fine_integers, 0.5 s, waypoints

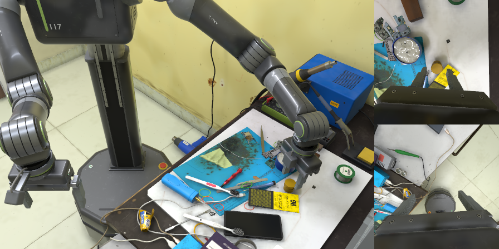R 600 10 197, 0 0 -100, 0 -100 0, 110. L 430 613 56, 0 -1 -100, 92 39 0, 50. Camera 1022 301 836, -72 1 -69, 1 100 0
59956,957,19741,31393,-15,-34,11000,42985,61316,5607,17321,26180,-112,4959

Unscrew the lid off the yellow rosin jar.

59910,973,19748,31404,-12,-18,11000,42945,61251,3308,17316,26181,-42,4959
